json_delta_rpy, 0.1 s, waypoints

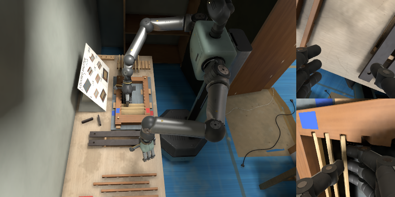R 547 110 40, 0 56 -83, 0 -83 -56, 0, tips 0 -10 144, 23 8 146, 0 8 146, -23 8 146. L 454 505 135, 0 -1 -100, 36 -93 1, 72, tips 0 46 145, 23 -44 147, 0 -44 146, -23 -44 147. Base. Camera 565 969 1289, -11 -58 -81, -99 7 9

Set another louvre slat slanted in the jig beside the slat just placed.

{"right": {"position": {"x": 0.0, "y": -0.1, "z": -0.4}, "rotation": {"roll": -0.1, "pitch": 0.1, "yaw": 0.0}, "grip": 0.02, "thumb": {"thumb_x": 0.0, "thumb_y": -1.1, "thumb_z": 0.0}, "index": {"index_x": 0.0, "index_y": 1.1, "index_z": 0.0}, "middle": {"middle_x": 0.0, "middle_y": 1.1, "middle_z": 0.1}, "ring": {"ring_x": 0.0, "ring_y": 2.1, "ring_z": -0.4}}, "left": {"position": {"x": 0.1, "y": 0.2, "z": -0.2}, "rotation": {"roll": -0.2, "pitch": -0.3, "yaw": -0.7}, "grip": 0.58, "thumb": {"thumb_x": 0.0, "thumb_y": 0.4, "thumb_z": 0.0}, "index": {"index_x": 0.0, "index_y": -0.7, "index_z": -0.1}, "middle": {"middle_x": 0.0, "middle_y": -0.3, "middle_z": 0.0}, "ring": {"ring_x": 0.0, "ring_y": -1.0, "ring_z": -0.1}}, "base": {"forward": -0.6, "left": 0.1, "turn_left": 0.0}}
